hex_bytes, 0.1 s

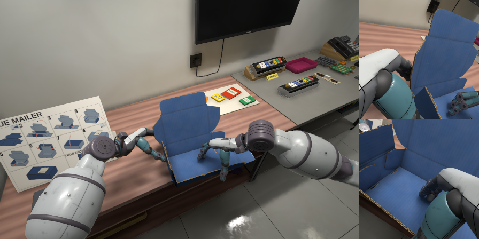R 113 662 401, -27 91 -31, -59 9 80, 113, tips 26 -11 153, 30 124 155, 7 121 153. L -95 584 448, 80 59 -2, 8 -14 -99, 113, tips 21 5 153, 28 -128 154, 6 -128 155. Base. Camera 697, -3 69 72, 100 4 0

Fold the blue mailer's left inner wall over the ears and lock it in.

80080080080080080011A80080080080080080080080080082786F82388A7F77DD09D800800800800800800800800800800800800
